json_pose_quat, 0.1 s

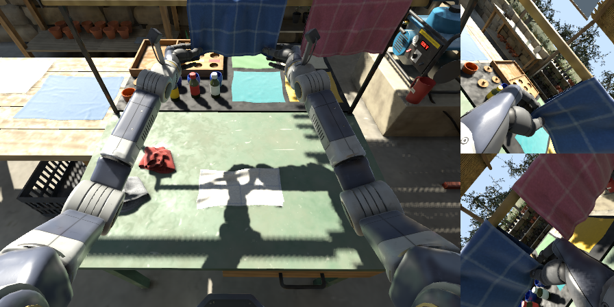R 801 -121 1133, 66 74 -12, 73 -67 -13, 0, tips 15 38 126, 21 51 126, 4 49 126, -13 51 122, -28 49 109. L 799 105 1134, 66 -74 -12, -73 -67 13, 0, tips 15 -37 124, 21 -55 125, 4 -48 126, -13 -49 121, -28 -50 109. Base. Head 0 52. Camera 111 0 1494, 61 0 -79, 0 -100 0
{"right": {"position": [0.801, -0.121, 1.133], "rotation": [0.309, -0.701, -0.261, -0.588], "gripper": 0.000, "thumb": [0.015, 0.038, 0.126], "index": [0.021, 0.051, 0.126], "middle": [0.004, 0.049, 0.126], "ring": [-0.013, 0.051, 0.122], "little": [-0.028, 0.049, 0.109]}, "left": {"position": [0.799, 0.105, 1.134], "rotation": [0.312, 0.701, -0.262, 0.586], "gripper": 0.000, "thumb": [0.015, -0.037, 0.124], "index": [0.021, -0.055, 0.125], "middle": [0.004, -0.048, 0.126], "ring": [-0.013, -0.049, 0.121], "little": [-0.028, -0.050, 0.109]}, "base": [0.000, 0.000, 0.000], "head": [0.000, 0.907]}

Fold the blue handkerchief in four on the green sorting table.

{"right": {"thumb": [0.019, 0.071, 0.109], "index": [0.019, 0.032, 0.118], "middle": [0.005, 0.038, 0.121], "ring": [-0.013, 0.047, 0.121]}, "left": {"thumb": [0.015, -0.042, 0.124], "index": [0.021, -0.051, 0.125], "middle": [0.004, -0.047, 0.126], "ring": [-0.013, -0.047, 0.121]}}
